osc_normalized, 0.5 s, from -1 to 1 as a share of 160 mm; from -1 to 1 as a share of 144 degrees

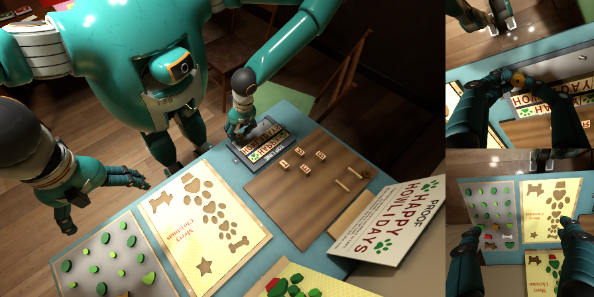R 371 -289 265, 0 0 -100, 0 100 0, 126, tips 0 -75 146, 12 74 147, -12 74 147. L 303 125 51, 0 0 -100, 35 94 -1, 17, tips 0 16 145, 12 -19 146, -12 -17 146. Base. Camera 617 -188 664, -43 32 -85, 63 78 -3

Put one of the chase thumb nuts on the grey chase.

[0.000, 0.000, 0.000, 0.000, 0.000, 0.000, -1.00, 0.000, 0.000, 0.000, 0.000, 0.000, 0.000, 0.000, 0.000, 0.000, 0.011, -0.004, -0.036, 0.000, 0.000, 0.000, 0.96, 0.000, 0.000, 0.000, 0.000, 0.009, -0.002, 0.000, 0.000, 0.000, 0.000, 0.000, 0.000]
